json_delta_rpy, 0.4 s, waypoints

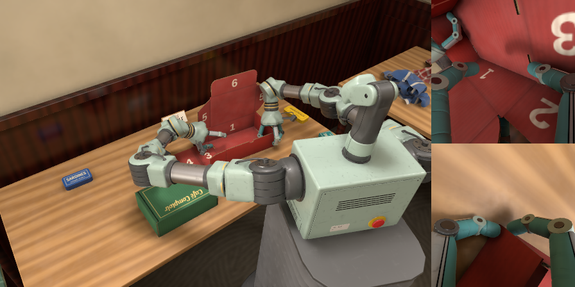R 505 15 789, -47 0 -89, -43 87 23, 11, tips 0 -13 129, 13 6 130, -9 9 129. L 557 255 832, 36 -73 -58, -31 50 -81, 71, tips 0 46 147, 39 -23 147, -33 -19 148. Base. Camera -541 457 1796, 73 -14 -67, -18 -98 0

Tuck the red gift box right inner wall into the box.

{"right": {"position": {"x": 7.0, "y": 3.8, "z": -8.1}, "rotation": {"roll": -0.7, "pitch": 0.0, "yaw": 0.5}, "grip": 0.00, "thumb": {"thumb_x": 0.0, "thumb_y": 10.7, "thumb_z": -6.3}, "index": {"index_x": -13.0, "index_y": -6.0, "index_z": -11.0}, "middle": {"middle_x": 8.0, "middle_y": -8.0, "middle_z": -9.0}}, "left": {"position": {"x": -3.5, "y": -3.6, "z": -11.5}, "rotation": {"roll": -0.7, "pitch": 0.8, "yaw": -0.5}, "grip": 0.57, "thumb": {"thumb_x": 0.0, "thumb_y": 24.7, "thumb_z": -1.0}, "index": {"index_x": -0.7, "index_y": -0.2, "index_z": -0.2}, "middle": {"middle_x": 6.8, "middle_y": 2.3, "middle_z": -0.9}}, "base": {"forward": -0.2, "left": -0.1, "turn_left": 0.0}}
